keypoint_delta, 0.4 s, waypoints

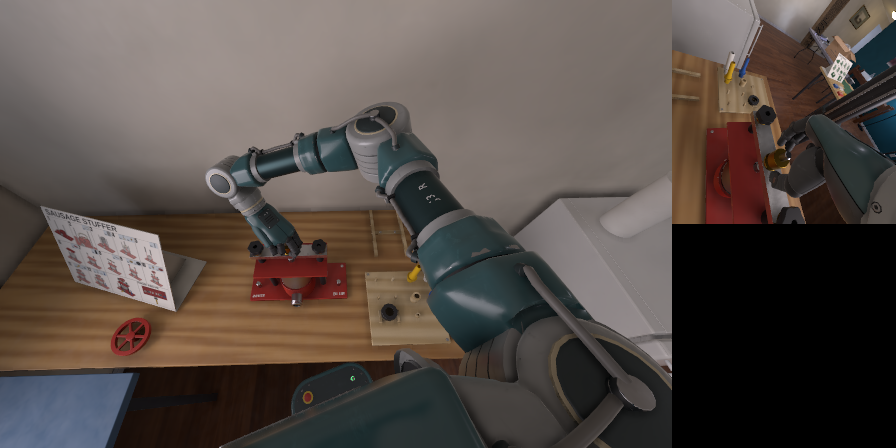R -131 557 310, 0 100 -1, 79 -1 -62, 39, tips 15 20 124, 24 74 125, 6 74 125, -10 40 66, -22 39 59. Base. Camera 841, 0 83 56, 100 0 0

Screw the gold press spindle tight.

R500500500505501481498501524t500506500i500491500m500491500r500500499l500500500 B500500500
